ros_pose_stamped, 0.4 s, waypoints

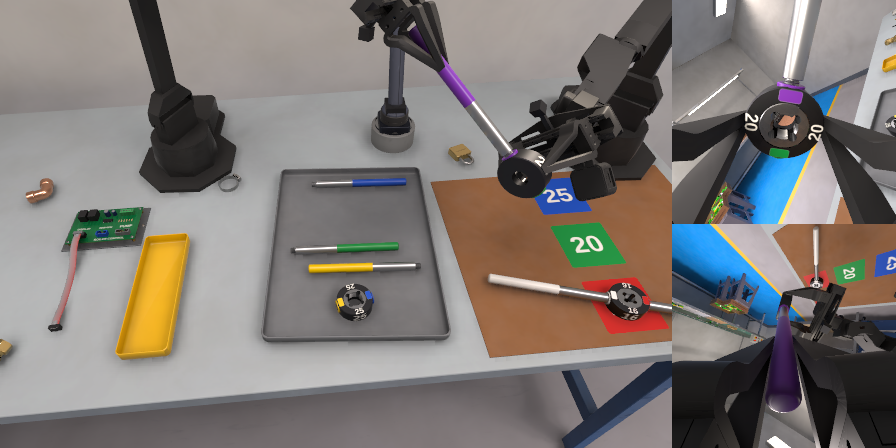R 342 -5 384, 52 64 -57, -85 46 -27, 15. L 432 105 274, 75 -66 1, -45 -51 -73, 59. Camera 839 -132 647, -67 -1 -75, 2 100 -2
right_pose: {position: {x: 0.3420, y: -0.0052, z: 0.3839}, orientation: {x: -0.505, y: 0.728, z: 0.126, w: 0.446}}
right_gripper: {position: 0.0155}
left_pose: {position: {x: 0.4320, y: 0.1050, z: 0.2739}, orientation: {x: -0.504, y: 0.493, z: -0.709, w: 0.034}}
left_gripper: {position: 0.0594}

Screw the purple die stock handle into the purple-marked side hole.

right_pose: {position: {x: 0.3448, y: -0.0077, z: 0.3838}, orientation: {x: -0.150, y: 0.873, z: 0.296, w: 0.357}}
right_gripper: {position: 0.0055}
left_gripper: {position: 0.0494}
